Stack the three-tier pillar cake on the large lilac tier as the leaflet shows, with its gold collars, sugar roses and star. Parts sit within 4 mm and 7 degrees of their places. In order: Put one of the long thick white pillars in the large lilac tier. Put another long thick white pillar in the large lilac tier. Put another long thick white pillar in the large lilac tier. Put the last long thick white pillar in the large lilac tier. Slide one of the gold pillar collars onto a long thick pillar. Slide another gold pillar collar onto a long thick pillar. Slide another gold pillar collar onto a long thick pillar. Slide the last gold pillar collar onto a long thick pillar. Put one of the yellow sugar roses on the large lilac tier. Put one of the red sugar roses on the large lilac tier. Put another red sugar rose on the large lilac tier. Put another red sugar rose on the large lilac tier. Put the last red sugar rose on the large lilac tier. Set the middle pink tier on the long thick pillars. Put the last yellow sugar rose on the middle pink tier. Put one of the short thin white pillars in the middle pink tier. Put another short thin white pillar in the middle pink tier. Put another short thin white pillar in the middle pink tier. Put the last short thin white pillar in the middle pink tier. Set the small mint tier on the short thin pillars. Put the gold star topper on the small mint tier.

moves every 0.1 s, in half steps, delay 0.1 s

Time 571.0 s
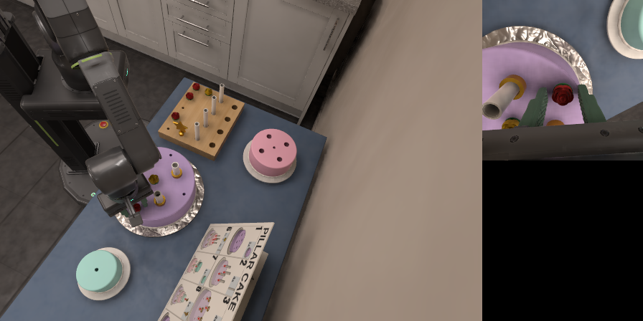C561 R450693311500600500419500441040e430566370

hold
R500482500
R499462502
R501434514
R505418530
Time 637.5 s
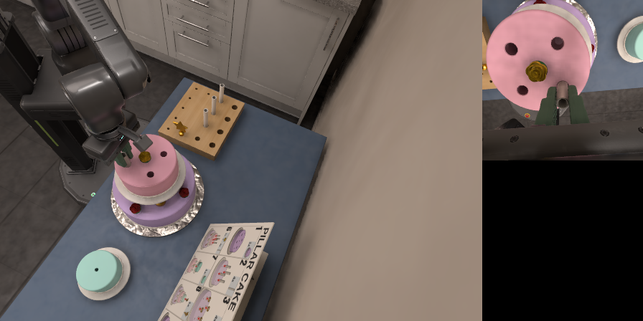C561 R449656328500600500459500409014e414547398

hold
hold
hold
hold
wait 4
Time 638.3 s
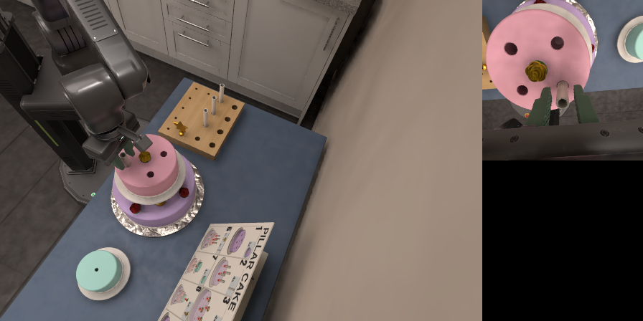C561 R449656328500600500459500409029e414547398

hold
hold
hold
R500484502
R500464502
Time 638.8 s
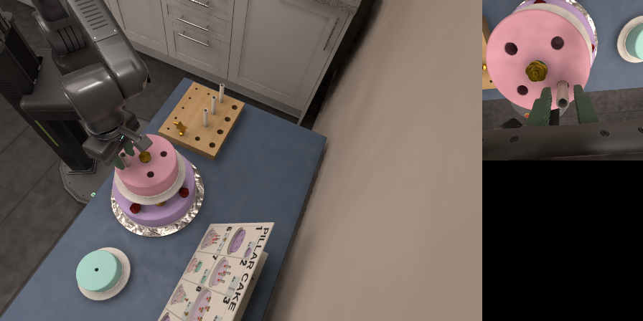C561 R449656328500600500459500409029e414547398

R499438504
R504424509
R523454536
R542496566
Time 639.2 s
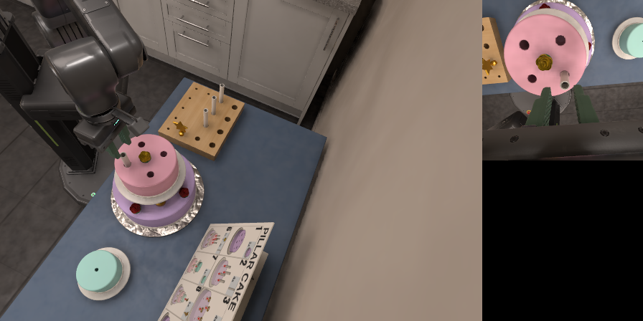C561 R450643330500600500459500409029e410545403

R552524580
R552534582
R552538582
R552536582
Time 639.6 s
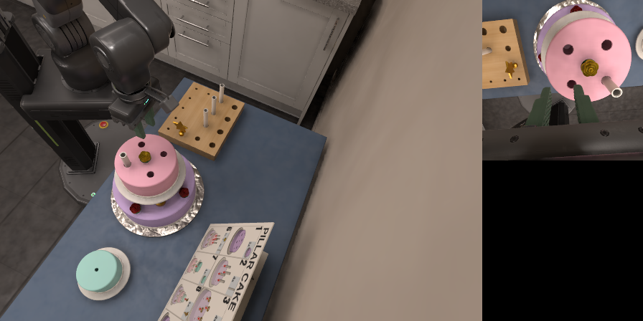C561 R461648347499600500459499409029e411544409

R552536582
R552536582
R552536582
R552536582
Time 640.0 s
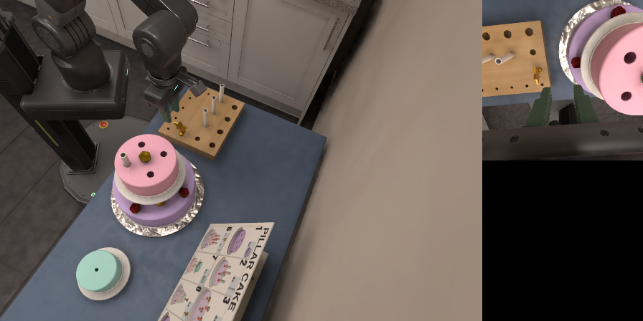C561 R473656364499600500459499409029e415544413

R554536580
R552538580
R552540580
R549542577
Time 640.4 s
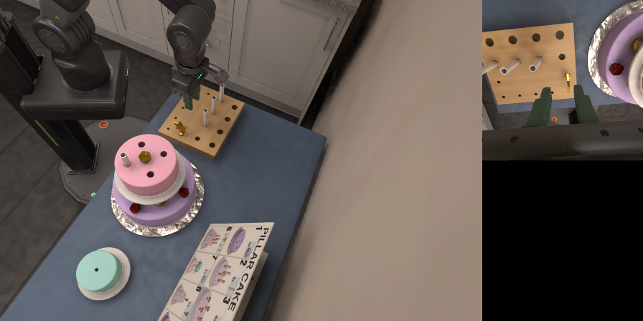C561 R485665382499600500459499409029e422546417

R536558557
R520572532
R509564512
R503542503
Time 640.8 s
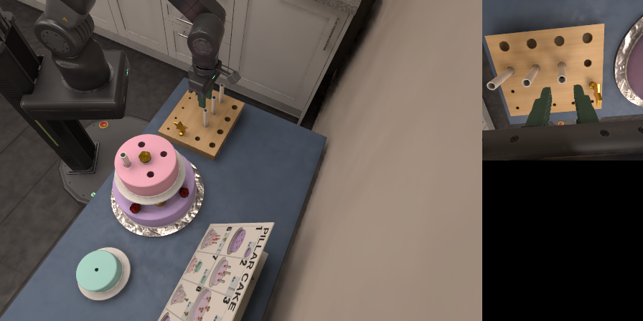C561 R492678392499600500459499409029e434550419

R498518500
R498504500
hold
hold
